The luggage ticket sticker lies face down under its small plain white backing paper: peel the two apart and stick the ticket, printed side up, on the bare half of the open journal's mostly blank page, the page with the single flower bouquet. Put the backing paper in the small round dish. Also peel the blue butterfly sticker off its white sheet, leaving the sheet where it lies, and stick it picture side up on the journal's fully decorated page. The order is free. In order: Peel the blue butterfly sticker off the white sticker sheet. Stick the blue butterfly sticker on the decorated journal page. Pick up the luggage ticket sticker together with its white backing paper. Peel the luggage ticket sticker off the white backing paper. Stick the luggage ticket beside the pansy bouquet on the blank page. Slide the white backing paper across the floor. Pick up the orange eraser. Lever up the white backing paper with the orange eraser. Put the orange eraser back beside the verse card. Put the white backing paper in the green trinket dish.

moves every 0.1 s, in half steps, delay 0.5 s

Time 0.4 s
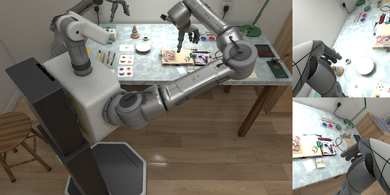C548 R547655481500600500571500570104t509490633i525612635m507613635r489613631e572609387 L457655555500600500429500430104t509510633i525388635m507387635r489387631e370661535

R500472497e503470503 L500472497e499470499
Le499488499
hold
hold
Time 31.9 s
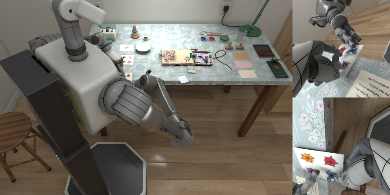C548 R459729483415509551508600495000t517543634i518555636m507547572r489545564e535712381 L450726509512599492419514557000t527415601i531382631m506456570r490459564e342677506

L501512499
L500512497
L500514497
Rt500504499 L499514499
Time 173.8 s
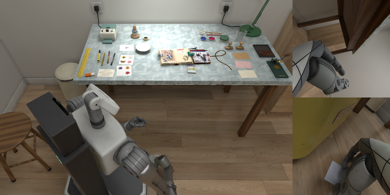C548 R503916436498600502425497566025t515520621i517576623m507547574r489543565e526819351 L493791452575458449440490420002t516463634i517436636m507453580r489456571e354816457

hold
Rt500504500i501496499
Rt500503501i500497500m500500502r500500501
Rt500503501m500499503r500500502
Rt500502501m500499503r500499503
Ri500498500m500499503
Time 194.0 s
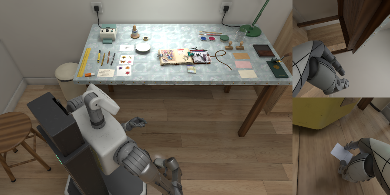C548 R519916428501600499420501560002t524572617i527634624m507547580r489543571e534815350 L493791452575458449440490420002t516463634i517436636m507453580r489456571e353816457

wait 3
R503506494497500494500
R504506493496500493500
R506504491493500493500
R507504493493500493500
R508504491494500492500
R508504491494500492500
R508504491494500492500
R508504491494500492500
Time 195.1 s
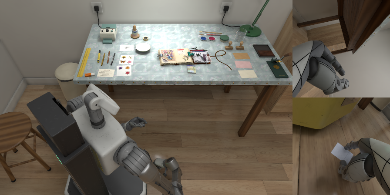C548 R520916428502600498420503560003t524572617i527636623m507547580r489543571e534815349 L493791452575458449440490420002t516463634i517436636m507453580r489456571e353816457

R510506490494500492500
R508506491494498492500
hold
R504508493
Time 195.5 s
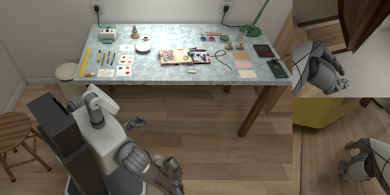C548 R521916427505600496421506560004t524572617i527638621m507547580r489543571e535814349 L493791452575458449440490420002t516463634i517436636m507453580r489456571e354816457

hold
hold
Ri500492506
hold
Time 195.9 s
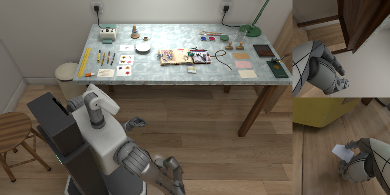C548 R522915426507600494420509560005t524572617i527639620m507547580r489543571e537813349 L493791452575458449440490420002t516463634i517436636m507453580r489456571e354816457

hold
hold
hold
hold
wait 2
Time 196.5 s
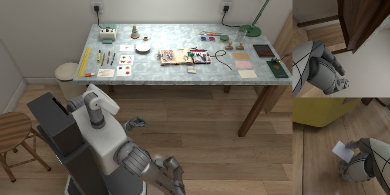C548 R522915426507600494420509560005t524572617i527640620m507547580r489543571e537813349 L493791452575458449440490420002t516463634i517436636m507453580r489456571e354816457

hold
R500502497
R497498500
R494494503
R493492504496500496500
R493490504i500493504
R493490504499500499500i500495503
R492492506501500501500i500495503
R494496506504500504500i500497502
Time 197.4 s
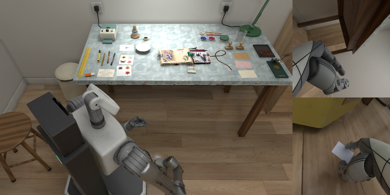C548 R522915426508600494421510560004t524572617i526638621m507547580r489543571e537812349 L493791452575458449440490420002t516463634i517436636m507453580r489456571e354816457

R496498504
hold
hold
hold
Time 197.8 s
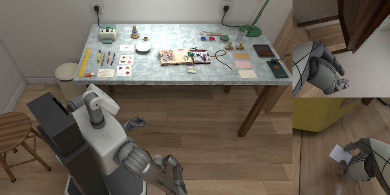C548 R520913427508599493421511560000t524572617i526630626m507547580r489543571e539812350 L493791452575458449440490420002t516463634i517436636m507453580r489456571e354816457

R500500500
R500502500
R500504500
R501506499
R503506497
R504506496
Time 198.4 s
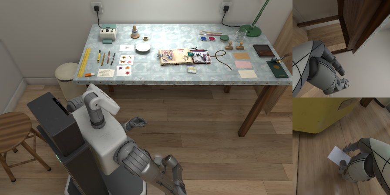C548 R519913428507600494421509560000t524572617i526628628m507547580r489543571e538812349 L493791452575458449440490420002t516463634i517436636m507453580r489456571e353816457

R504508496
R504510496
R504510496
R503510494
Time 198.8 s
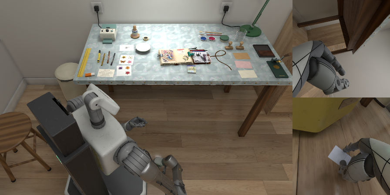C548 R519913428507600494421509560000t524572617i526628628m507547580r489543571e537812350 L493791452575458449440490420002t516463634i517436636m507453580r489456571e353816457

hold
R501508496
hold
hold
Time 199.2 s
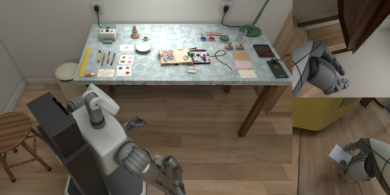C548 R520914428506600495420507560001t524572617i527631626m507547580r489543571e537813350 L493791452575458449440490420002t516463634i517436636m507453580r489456571e353816457

R504508496
R506510494
R507510493
R507510490
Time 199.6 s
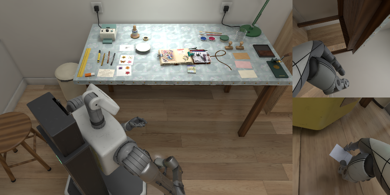C548 R520915427505600496420506560001t524572617i526632625m507547580r489543571e536813350 L493791452575458449440490420002t516463634i517436636m507453580r489456571e354816457

R508510491
R508510491
hold
hold
hold
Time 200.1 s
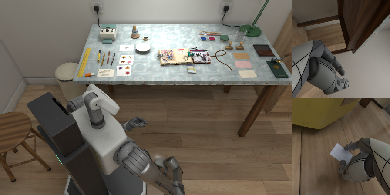C548 R521915427504600496420506560002t524572617i527635624m507547580r489543571e536813349 L493791452575458449440490420002t516463634i517436636m507453580r489456571e354816457

R506506494496500493500
R507506493494500492500
R507506493493498490500
R508504491493498490500
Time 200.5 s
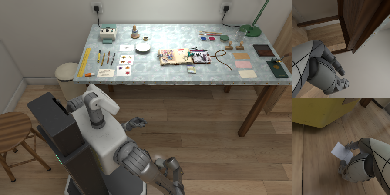C548 R522916426504600496421506560004t524572617i526638622m507547580r489543571e536813349 L493791452575458449440490420002t516463634i517436636m507453580r489456571e353816457

R508504491493500490500
R508506491493500490500
R507506493
R507506490494500492500
R506506491494500492500
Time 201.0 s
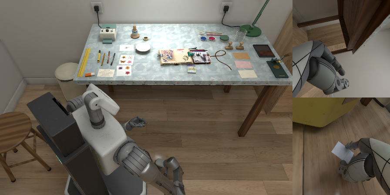C548 R522915426506600495421508560005t524572617i526639620m507547580r489543571e537813349 L493791452575458449440490420002t516463634i517436636m507453580r489456571e354816457

hold
hold
hold
R504508496497498497500
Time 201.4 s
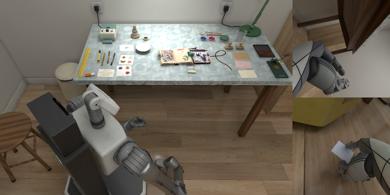C548 R523915425508599493421511560005t524572617i527640620m507547580r489543571e538812349 L493791452575458449440490420002t516463634i517436636m507453580r489456571e354816457

R500508497501498501500
R499508499504500504500
R497506500506500506500i500491506
R496506501506500506500
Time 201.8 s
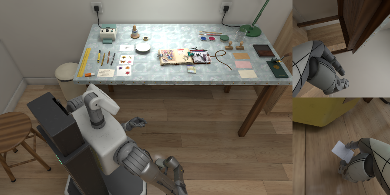C548 R523915425509599492421512560005t524572617i527640620m507547580r489543571e539811349 L493791452575458449440490420002t516463634i517436636m507453580r489456571e354816457

R497504503509500506500i500493504
R503504506506500503500i500494503
R507504510501500501500i500495503
R512500517500500500500i500495503
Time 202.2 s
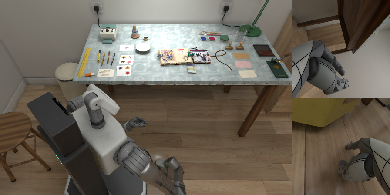C548 R523915425506600495421508560003t524572617i526636623m507547580r489543571e537812348 L493791452575458449440490420002t516463634i517436636m507453580r489456571e354816457

R516500518
R517500520
R517502520
R517502520
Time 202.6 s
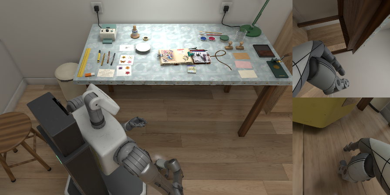C548 R522916426500600500420500560001t524572617i527631626m507547580r489543571e534814348 L493791452575458449440490420002t516463634i517436636m507453580r489456571e354816457

R516502518
R517500520
R517500520
R517502520
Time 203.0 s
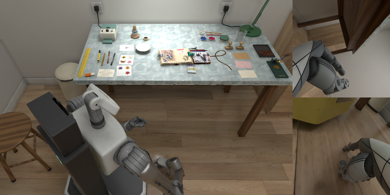C548 R524916430499600500420499560000t524572617i529629627m507547580r489543571e534814352 L493791452575458449440490420002t516463634i517436636m507453580r489456571e353816457

R516502518
R516500518
R516500515
R510502510
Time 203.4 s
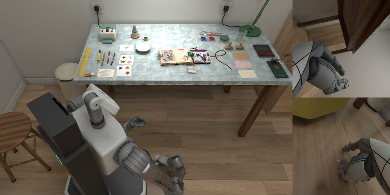C548 R527916433499600500420499560000t524572617i529629627m507547580r489543571e535814356 L493791452575458449440490420002t516463634i517436636m507453580r489456571e353816457

hold
hold
hold
R500488500
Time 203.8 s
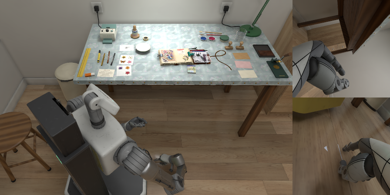C548 R531916437499600500420499560000t524572617i529629627m507547580r489543571e536814361 L493791452575458449440490420002t516463634i517436636m507453580r489456571e353816457

R500474500
R501466501
R500466500
R501478499
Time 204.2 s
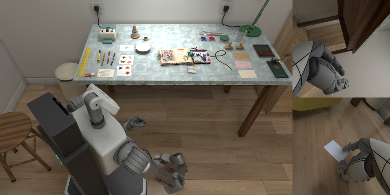C548 R532916438499600500420499560000t524572617i529629627m507547580r489543571e536814363 L493791452575458449440490420002t516463634i517436636m507453580r489456571e353816457

hold
hold
hold
Rt495478512i491482506
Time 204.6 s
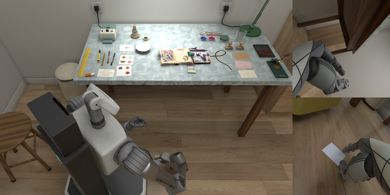C548 R532911438500600500420500560000t524572617i527626629m507547580r489543571e538812360 L493791452575458449440490420002t516463634i517436636m507453580r489456571e353816457

Rt487428517i492479507
Rt486426514i492486505
Rt491445505i497499501
Rt496474497i498504499
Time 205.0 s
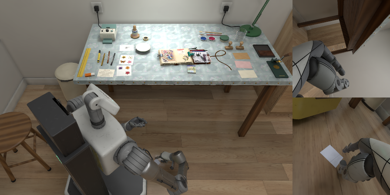C548 R532909438500600500420500560000t524572617i527626629m507547580r489543571e540811358 L493791452575458449440490420002t516463634i517436636m507453580r489456571e353816457

hold
hold
hold
hold
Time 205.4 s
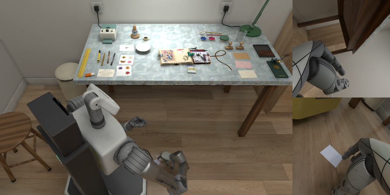C548 R532909438500600500420500560055t511506636i518609635m507547580r489543571e540811358 L493791452575458449440490420002t516463634i517436636m507453580r489456571e353816457

R493498502500486500500t501504501i500498501
R487498502500472500500t501507501i500495501
R483496503500460500500t502510501i500492501
R479498502500452500500t502511500i500490500
R477496503500448500500t502510500i500490500
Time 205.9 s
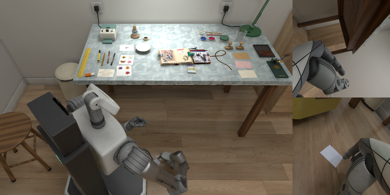C548 R532909438500600500420500560072t509490633i517611635m507547580r489543571e540811358 L493791452575458449440490420002t516463634i517436636m507453580r489456571e353816457

R477498503500448500500t502509497i500491497
R477498503500448500500t502509494i499491494
R477498503497448500500t501507499i500495500
R476496505497448500500t501518497i501484499m500500497r500500497
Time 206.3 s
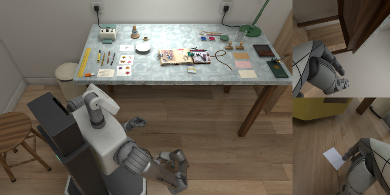C548 R530909438500600500411500546063t510497634i517605636m507547580r489543571e541811363 L493791452575458449440490420002t516463634i517436636m507453580r489456571e353816457

R477496503499448499500t500501498i500499497m500500501r500500499
R477496503500446500500t500505498i500494498m500500499
R477496503500448500500t500511497i501489498m500500498r500501498
R477498503499448499500t500495499i500504499m500500501r500500501
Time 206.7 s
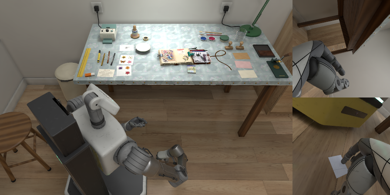C548 R525909439500600501401500511043t512510632i516591633m507547580r489543571e541809373 L493791452575458449440490420002t516463634i517436636m507453580r489456571e353816457

R477498503499450499500t499500500i500499498m499500500r500500501
R482500504497458500500t499506499i501494497m500500498r500500498
R487506502499468501500t499493500i499506499m500500501r500500501
R490510502500480500500t499495501i500504500m500500501r500500501
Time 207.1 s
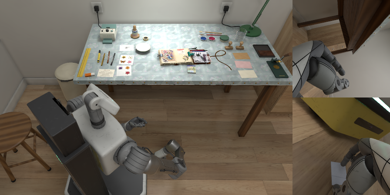C548 R520908440500600501404500474031t514518629i517585631m507547580r489543570e540807384 L493791452575458449440490420002t516463634i517436636m507453580r489456571e353816457

R496510499t499500500i500500499m500500499r500500499
R497506500t499496499i499505500m500500501r500500501
R500502500500500500500i499506500
hold
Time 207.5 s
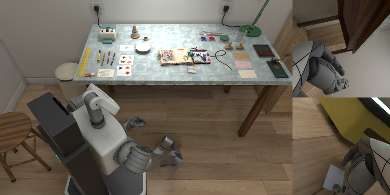C548 R516908440500600500418500442025t514522629i517579629m506547578r489544570e537806394 L493791452575457449440490420002t516463634i517436636m507453580r489456571e353816457

hold
R501502499500502500500t500501497i500499498
R503506500499502501500t500503499i500497500
R503508500499502501500t500507499i501492499m500500498r500500498
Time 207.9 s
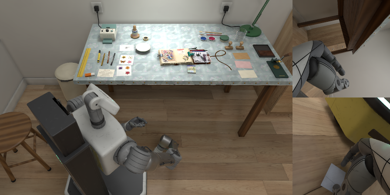C548 R515910440500600500424500435027t514520629i517581629m506547578r489544569e535806397 L493791452575457449440490420002t516463634i517436636m507453580r489456571e353816457

R503508500499504501500t500501500i501499500m500501500r500500501
R504510499t500504500i501496499m500500499r500500499
R504508499t500507499i501493498m500500497r500500497
R500504500500502500500t500509499i501490498r500500497
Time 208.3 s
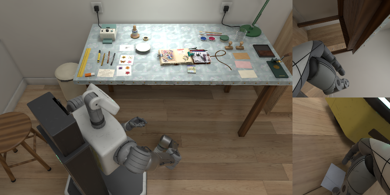C548 R515911440500600500424500435037t513514628i516588629m507547580r489544571e534806397 L493791452575458449440490420002t516463634i517436636m507453580r489456571e353816457

Rt499495499i499505499m500500502r500500502
hold
hold
hold
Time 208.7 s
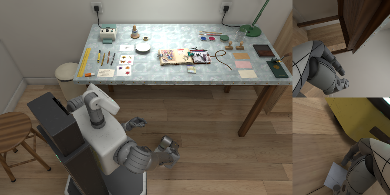C548 R516913440499600499422498437031t514518627i517584628m507547579r489544571e532807399 L493791452575458449440490420002t516463634i517436636m507453580r489456571e353816457

hold
Rt500499501i500502502
hold
hold
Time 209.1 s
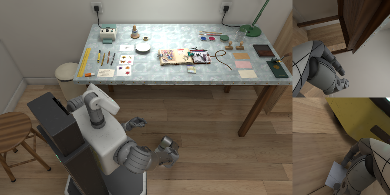C548 R516914440498600499422498438030t514518626i517583626m507547579r489543571e531807400 L493791452575458449440490420002t516463634i517436636m507453580r489456571e353816457

hold
R500500500
R500504500
R500506500
R501506499
R500506497
R500508497t500499501
